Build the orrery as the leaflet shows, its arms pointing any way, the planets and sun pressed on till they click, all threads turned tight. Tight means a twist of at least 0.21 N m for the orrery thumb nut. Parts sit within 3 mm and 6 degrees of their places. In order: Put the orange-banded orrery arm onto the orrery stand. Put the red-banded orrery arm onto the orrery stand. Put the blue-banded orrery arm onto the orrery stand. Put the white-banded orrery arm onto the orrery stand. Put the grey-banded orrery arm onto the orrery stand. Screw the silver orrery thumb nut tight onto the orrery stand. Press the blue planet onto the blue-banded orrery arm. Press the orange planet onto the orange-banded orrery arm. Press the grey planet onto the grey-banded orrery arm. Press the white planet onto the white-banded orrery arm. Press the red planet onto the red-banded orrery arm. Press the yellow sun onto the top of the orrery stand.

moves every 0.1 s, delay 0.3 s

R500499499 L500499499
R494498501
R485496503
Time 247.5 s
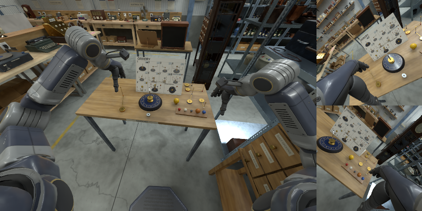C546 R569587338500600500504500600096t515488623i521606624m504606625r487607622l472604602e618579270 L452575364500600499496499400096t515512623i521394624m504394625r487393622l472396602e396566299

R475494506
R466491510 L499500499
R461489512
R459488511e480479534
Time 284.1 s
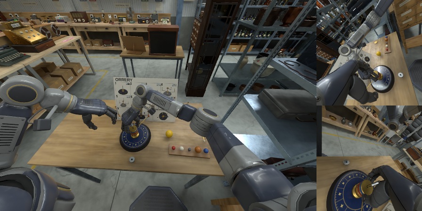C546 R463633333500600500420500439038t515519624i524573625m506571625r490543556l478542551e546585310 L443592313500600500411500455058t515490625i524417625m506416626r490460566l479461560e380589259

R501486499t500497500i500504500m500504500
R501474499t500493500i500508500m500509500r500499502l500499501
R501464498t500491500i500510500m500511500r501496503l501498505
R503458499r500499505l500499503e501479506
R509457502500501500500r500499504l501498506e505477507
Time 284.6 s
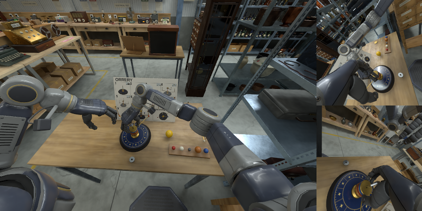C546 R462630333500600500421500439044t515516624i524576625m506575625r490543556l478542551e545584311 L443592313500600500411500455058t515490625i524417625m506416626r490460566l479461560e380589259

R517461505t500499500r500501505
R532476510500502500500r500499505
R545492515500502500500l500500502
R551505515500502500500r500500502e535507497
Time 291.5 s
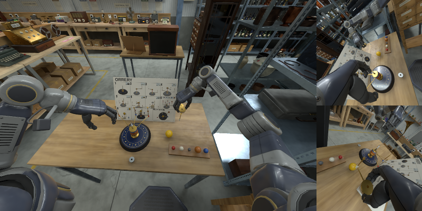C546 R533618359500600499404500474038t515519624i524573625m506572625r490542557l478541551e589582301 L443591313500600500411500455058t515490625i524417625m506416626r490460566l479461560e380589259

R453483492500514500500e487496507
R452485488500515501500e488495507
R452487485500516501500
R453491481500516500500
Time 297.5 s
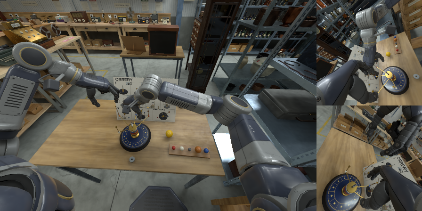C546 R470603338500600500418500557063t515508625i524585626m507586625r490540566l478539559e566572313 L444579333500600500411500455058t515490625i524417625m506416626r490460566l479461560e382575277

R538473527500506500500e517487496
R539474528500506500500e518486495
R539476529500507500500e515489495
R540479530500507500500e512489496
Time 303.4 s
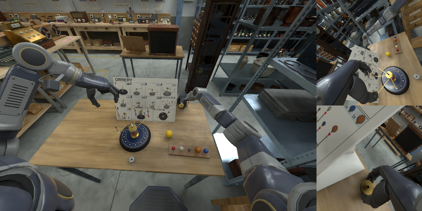C546 R546653398500600499455501589038t515519624i524572625m506572625r490540562l479540556e581592301 L444579333500600500411500455058t515490625i524417625m506416626r490460566l479461560e381575276

R512447495500491500500
R513447493500491500500r500501498l500501498
R512447490499490500500
R509448486499490500500e509476501
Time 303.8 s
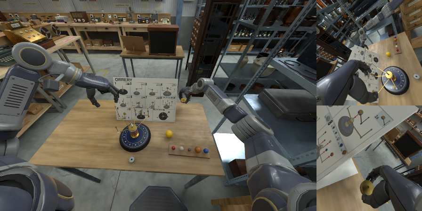C546 R548634397500600500448500585038t515519624i524572625m506572625r490540559l479540554e587585302 L444579333500600500411500455058t515490625i524417625m506416626r490460566l479461560e381575276

R504449482500491501500t503530492r499501499l500501499e512477498
R496452477500492501500
R487456473500492500500
R478463470500492500500r500501499
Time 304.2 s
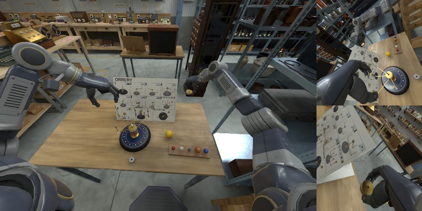C546 R553612393501600500436500577038t515519624i524572625m506572625r490541558l479541552e592576302 L444579333500600500411500455058t515490625i524417625m506416626r490460566l479461560e381575276

R470470468500493500500
R464477467499494500500e501491501
R460483468499494500500
R458488469500495500500
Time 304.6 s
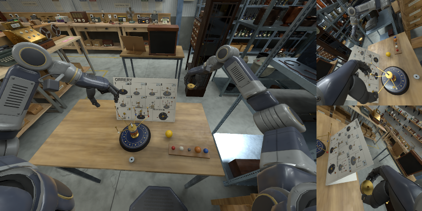C546 R548593383500600501427499568038t515519624i524572625m506572625r490541557l478541551e596570300 L444579333500600500411500455058t515490625i524417625m506416626r490460566l479461560e381575277

R456491470500496500500
R455494471e489497508
R455497471500498501500e487497509
R455500472500499501500e486497509
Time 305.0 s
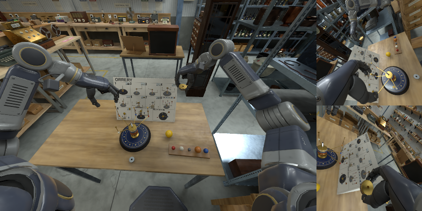C546 R531585369500600500421500561038t515519624i524572625m506572625r490542556l478541551e596568300 L444579333500600500411500455058t515490625i524417625m506416626r490460566l479461560e381575277

R454503473
R454505473500502500500
R454507474500503500500
R454509475500504501500e474497512
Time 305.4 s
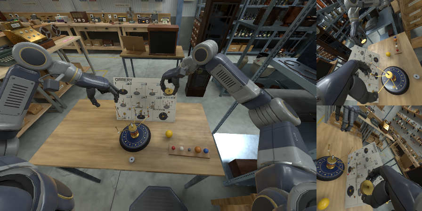C546 R511584357500600500419500559038t515519624i524572625m506572625r490542556l478541551e591566304 L444579333500600500411500455058t515490625i524417625m506416626r490460566l479461560e381575277

R455512475500505501500e471495512
R456515476500507500500
R457518477500508500500
R460523479500509500500
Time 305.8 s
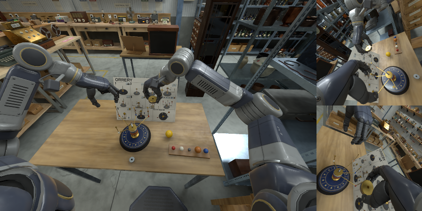C546 R490588346500600500422500563038t515519624i524572625m506572625r490542556l478541551e581565309 L444579333500600500411500455058t515490625i524417625m506416626r490460566l479461560e382575277

R465530481500511501500
R474530486500510501500e474510502
R486526491500508500500e483509500
R496518496501506500500e493505500
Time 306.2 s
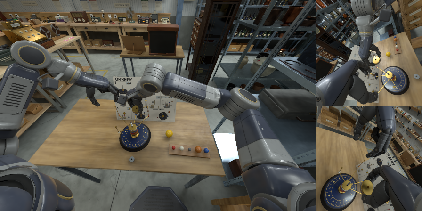C546 R471596336501600500430501571038t515519624i524572625m506572625r490542556l478541551e566565314 L444578333500600500411500455058t515490625i524417625m506416626r490460566l479461560e382574277

R500508498e498503500
hold
hold
hold
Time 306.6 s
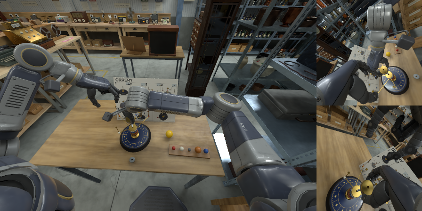C546 R463609332500600500439500580038t515519624i524572625m506572625r490542556l478541551e558569314 L444580333500600500411500455058t515490625i524417625m506416626r490460566l479461560e382575277

R501506499
R500513499
R501515499499500500500
R501515499
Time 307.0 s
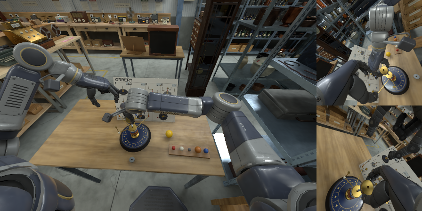C546 R463609332500600501440500580038t515519624i524572625m506572625r490542556l478541551e557569314 L444579333500600500411500455058t515490625i524417625m506416626r490460566l479461560e382575277

R501520499
R501525499e502511498
R501522499
R501514499
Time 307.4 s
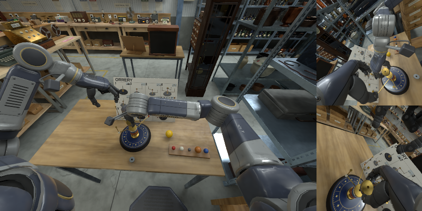C546 R463616332500600500440501580038t515519624i524572625m506572625r490542556l478541551e558573314 L444579333500600500411500455058t515490625i524417625m506416626r490460566l479461560e382575277

R501506499
hold
hold
hold
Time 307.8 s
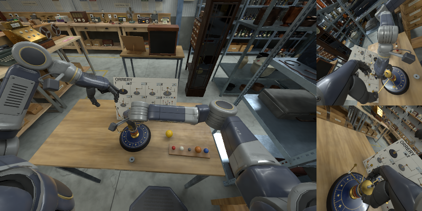C546 R463625332500600500440501580038t515519624i524572625m506572625r490542556l478541551e558577313 L444579333500600500411500455058t515490625i524417625m506416626r490460566l479461560e382575277

R501500498t501516497i499492498m500493498 L502494510500497500500
Rt499500500i500499500m500499500 L503487522500494500500
R501499499t500498500i500502500m500501500 L503480532500492501500
R501496499t500497500i500503500m500503500 L503477537500490501500e509473522
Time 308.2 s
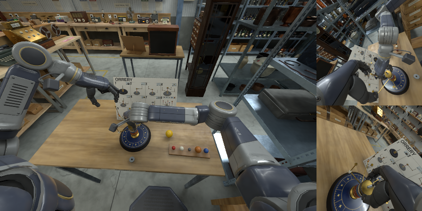C546 R463625333500600500440500580038t515519624i524572625m506572625r490542556l478541551e558578313 L444579334500600500411500454058t515490625i524417625m506416626r490460566l479461560e382575277

R501485499t501497500i500504500m500504500 L502482532500491500500e509477518
R501473498t500494500i500507500m500508500r500499502l500499501 L501490523501493500500
R501465497500497500500t500494500i500508500m500508500r500497503l500499504 L501496511
R501464495500493500500t500496500r500499506l500499503 L501498502
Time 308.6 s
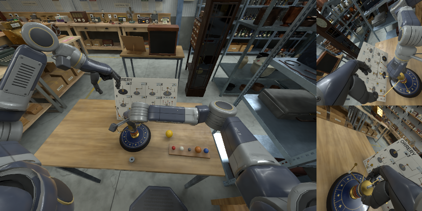C546 R463624332500600499440501580044t515515625i524574625m506574625r490542556l478541551e558578312 L445571349500600499418499443058t515490625i524417625m506416626r490460566l479461560e385566285

R502472485500487500500t500499500l501499506e507485502 L501499499500500500500
R502485474500483500500r500500503l501499504
R502499468500482500500r500500502l501499504
R502511466500481501500r500500502l500500502
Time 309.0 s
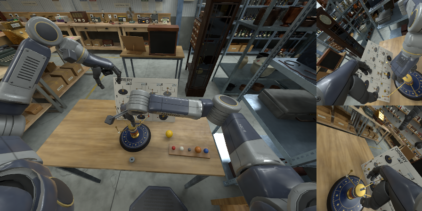C546 R463610331500600500434500575058t515510625i524582625m506583625r490540561l478540554e558572314 L445569353500600500420500439058t515490625i524417625m506416626r490460566l479461560e387563289

R502518468500481501500r500500502
R502521470500481500500r500500502l500500501e509513496
R502523471500481500500r500500502e508512496
R502524472500482500500
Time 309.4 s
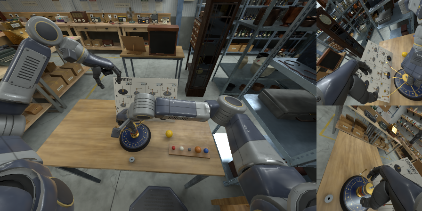C546 R463611317500600500415500553058t515510625i524583625m506583625r490540564l479539559e562572313 L445569353500600500420500440058t515490625i524417625m506416626r490460566l479461560e387563289

R502526474499482500500
R502528477499481500500
R502530481500481500500
R502531484500482500500e503512495
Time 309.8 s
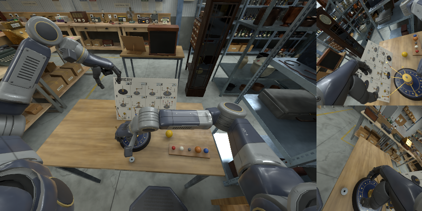C546 R464620307500600500405500531058t515510625i524583625m506583625r490540566l479539560e566578312 L445569353500600500420500440058t515490625i524417625m506416626r490460566l479461560e387563289

R502527489500485500500e502509496
R501521494500489501500e501507497
R501512498500494501500e500504498
Re500502499
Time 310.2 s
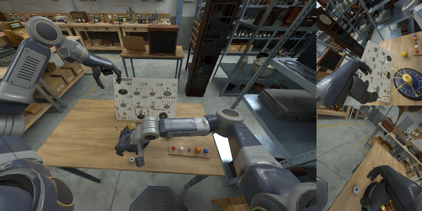C546 R464635298500600500400500500058t515510625i524583625m506583625r490540566l479539560e567585309 L445569354500600500420500440058t515490625i524417625m506416626r490460566l479461560e387563289

hold
hold
hold
hold
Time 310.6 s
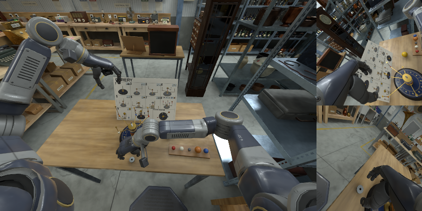C546 R464640297500600500400500492058t515510625i524583625m506583625r490540566l479539560e567587308 L445569353500600500420500439058t515490625i524417625m506416626r490460566l479461560e387563289

R500509497t500505500i500495500m500495500
R499519497501500499500
R500524498i500495500m500495500
R500524498500500500500t500501500i500499500m500499500
R501520499t501508499i499496500m500496499r500500499l500500499
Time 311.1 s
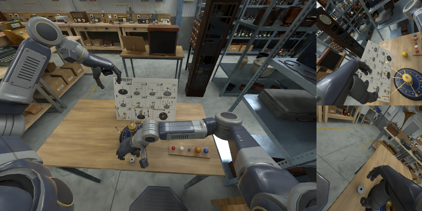C546 R464641297500600500400500492057t515511625i524582625m506582625r490540566l479539560e567588308 L445569354500600500420500440058t515490625i524417625m506416626r490460566l479461560e387563289

R502514499t500502500i500499500m500499500r500501500l501500500
R501507499t500507499i500496499m500496499r500500499l500500499
Rt500498500i500501500m500501500r500500501l500500501
hold
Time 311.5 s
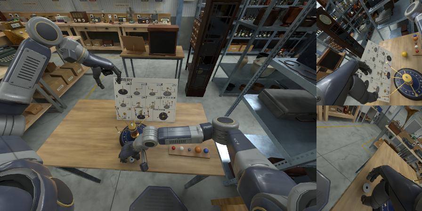C546 R464652297500600500400500492044t515518624i523576625m506577625r490540566l478539559e566593306 L445569354500600500420500440058t515490625i524417625m506416626r490460566l479461560e387563289

R501499499m500502501
hold
hold
hold
R501500500
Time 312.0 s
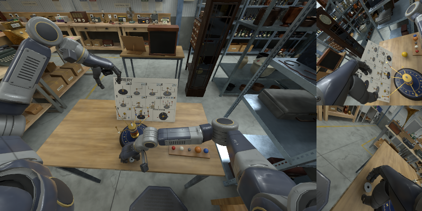C546 R464653297500600500400500492045t515517624i523577625m506577625r490540566l478539560e566594305 L445569354500600500420500440058t515490625i524417625m506416626r490460566l479461560e387563289

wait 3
Rt500505500i500495500m500495500
hold
Rt500505500i500495500m500495500
Rt500504500i500495500m500495500
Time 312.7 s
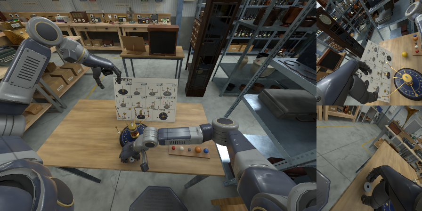C546 R464653297500600500400500492045t515517624i523577625m506577625r490540566l478539560e566594305 L445569354500600500420500440058t515490625i524417625m506416626r490460566l479461560e387563289

Rt500503500i500495500m500495500
Rt500503500i500495500m500495500
Rt499504500i500495500m500495500
Ri500495500m500495500
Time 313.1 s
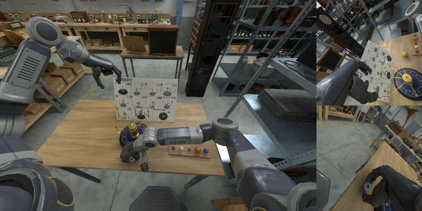C546 R464654297500600500400500492032t515523624i523570625m506570625r490540566l478539560e566594305 L445569354500600500420500440058t515490625i524417625m506416626r490460566l479461560e387563289

Rt500501500i500497500m500495500
Rt500503499m500498499
Rt501510498i500496499m500497498r500500498l501500498
Rt502517496i499493498m500494497r500500497l501500497
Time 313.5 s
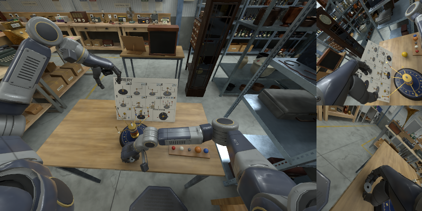C546 R464653297500600500400500492025t515525625i524565626m506565626r490540566l478539560e566594305 L445569354500600500420500440058t515490625i524417625m506416626r490460566l479461560e387563289

R501493499500499500500t502518495i499492497m500493497
R501483499500498500500t502518495i499491497m500491497r500500497l501500497e500489506
R501471501500495500500i499490497r500500497e500482509
R501461504500489500500l500500498e498478510
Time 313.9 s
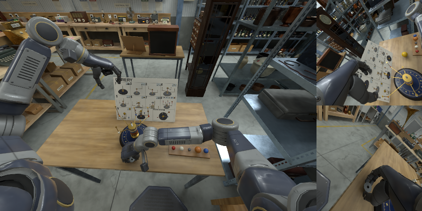C546 R464653297500600500400500492023t515527624i524564626m506564625r490540564l479539558e566594305 L445569354500600500420500440058t515490625i524417625m506416626r490460566l479461560e387563289

R500457511500485500500r500500497l500500498e496477510
R500457518500484500500e493479509
R500459524500484500500r500501497l500501498e490481508
R500462529500485500500e487483507
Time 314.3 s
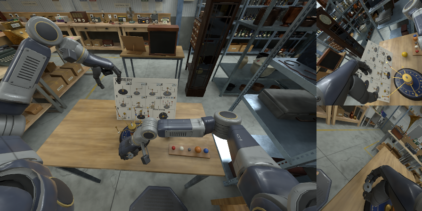C546 R464642298500600500401500483022t515527624i525564625m507564625r490540561l479539556e566587308 L445569354500600500420500440058t515490625i524417625m506416626r490460566l479461560e387563289

R500465532500486500500r500501498l500501498e484484506
R500467535500487500500e480483506
R500470536500488501500r499501498l500501498e479483505
R500474536500490501500e477483504
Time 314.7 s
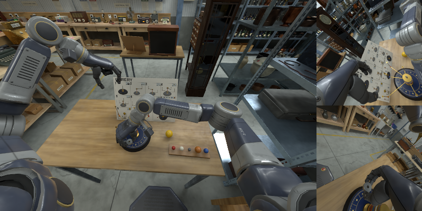C546 R463622310500600500409501458022t515527624i525564625m507564625r490541558l479540553e562578312 L445569353500600500420500440058t515490625i524417625m506416626r490460566l479461560e387563289

R500481532500493500500
R500491524500495500500r500502499
R501497514501497500500
R502499505
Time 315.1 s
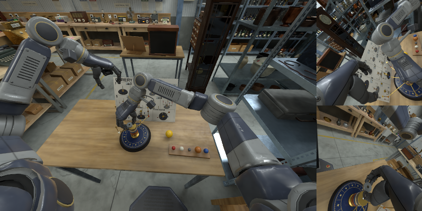C546 R463611325500600500417500444022t515527624i525564625m507564625r490541556l478541551e554571314 L445569353500600500420500440058t515490625i524417625m506416626r490460566l479461560e387563289

hold
hold
hold
hold
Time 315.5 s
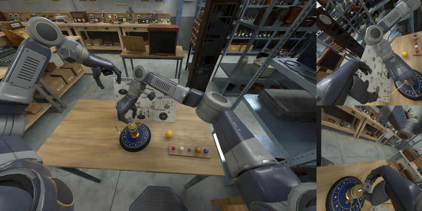C546 R463609332500600500420500440022t515527624i525564625m507564625r490543556l478541551e549569314 L445569353500600500420500439058t515490625i524417625m506416626r490460566l479461560e387563288

R500506499
R500512499t503517495
R500513499
R501512499
R501513499500500500500
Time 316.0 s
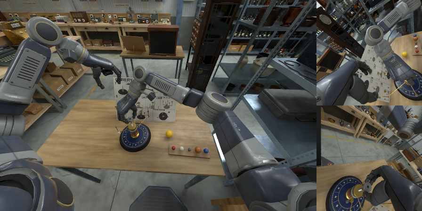C546 R463610332500600500420500440022t515527624i525564625m507564625r490543556l478541551e549569314 L445569353500600500420500440058t515490625i524417625m506416626r490460566l479461560e387563289

R501515499
R501514498e498504500
R501510498500502500500
R501505499500512500500
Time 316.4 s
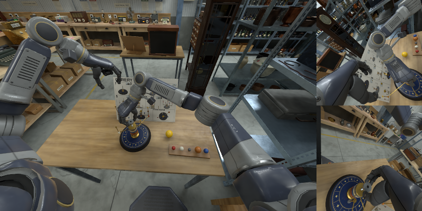C546 R463616332500600500420500440022t516527624i525564625m507564625r490543556l478541551e548573314 L445569353500600500420500440058t515490625i524417625m506416626r490460566l479461560e387563289

R501501499500523500500
R502499499500534500500
R502499499500541500500e532495499
R501499499500542500500
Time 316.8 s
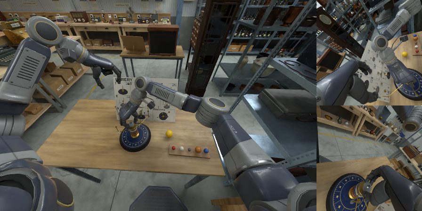C546 R463621332500600500415500447022t516527624i525564625m507564625r490543556l478541551e551575313 L445569353500600500420500440058t515490625i524417625m506416626r490460566l479461560e387563289

R501499498500540500500
R501499498500534501500
R501499498500519501500
R500499498500506500500
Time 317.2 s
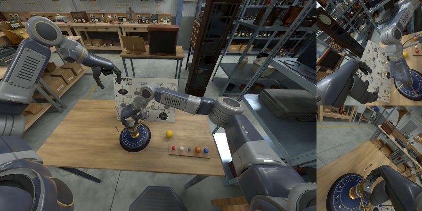C546 R463621332501600500400501500022t515527624i525564625m507564625r490543556l478541551e563573313 L445569353500600500420500440058t515490625i524417625m506416626r490460566l479461560e387563289

hold
hold
R500499499t503512497i498494498m499495498
R499499499t501503500i500499500m500499500
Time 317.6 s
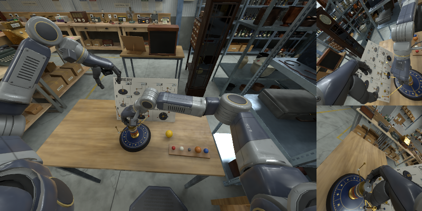C546 R462621332500600500405500532022t515527624i525563625m507564625r490543556l478541551e565570313 L445569353500600500420500440058t515490625i524417625m506416626r490460566l479461560e387563288

R498499499t500499500i500501500m500501500
R496500500t500498500i501503500m501503500
R495500500t500498500i500504500m500504500
R495500500t501498499i500508500m500508500r500499501l500500501
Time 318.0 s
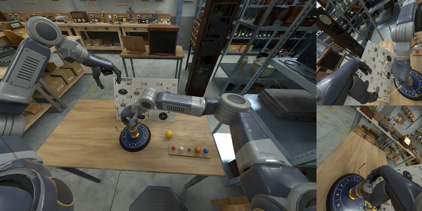C546 R462621332500600500405500532024t514525624i524563625m506564625r490543556l478541551e565570313 L444569353500600500420500440058t515490625i524417625m506416626r490460566l479461560e387563289

R495500500t501494499i500512500m500511500r500498504l500499503
R495500500t502495499i499510500
R495500500r500498506l501498506
R496500500t503500500r500500504l500500504
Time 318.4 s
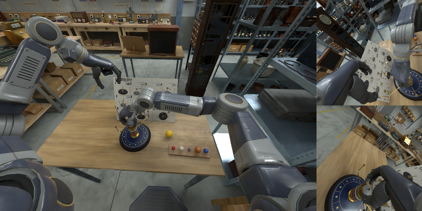C546 R460621333500600500405500532038t513516624i525569625m507570625r490543556l478541551e563570314 L444569353500600500420500440058t515490625i524417625m506416626r490460566l479461560e387563289

R495499497t503503501m499501500r500500503l500500503
R494499494t503505501r500500502l500500502
R491499494t503508501r500499503
R488500496t503511500r500500502
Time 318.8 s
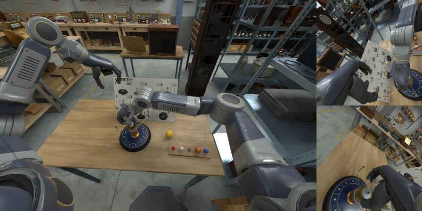C546 R458621333500600500405500531054t514508624i524577625m507577625r490541563l478540557e561570314 L444569353500600500420500440058t515490625i524417625m506416626r490460566l479461560e387563289

R488499502t502513500r500500502l501500501
R490499507t499514499
R495499511t496513499
R500500514t494508499
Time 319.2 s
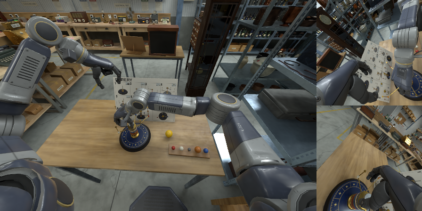C546 R454621331500600499405500531055t519507625i524577625m506578625r490540565l478539559e557570314 L444569353500600500420500440058t515490625i524417625m506416626r490460566l479461560e387563289

R505500514t492505499
R510500510t491500500
R514500506t493495501
R515500501t494492501
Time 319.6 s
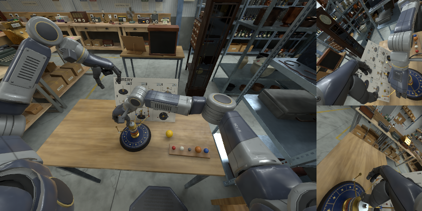C546 R452621336500600499405500532040t520523623i524577625m506578625r490540566l479539559e554570314 L445569354500600500420500439058t515490625i524417625m506416626r490460566l479461560e387563289

R514500496t497489501
R512501491t500487501
R509501488t503486501
R504501485t505488501
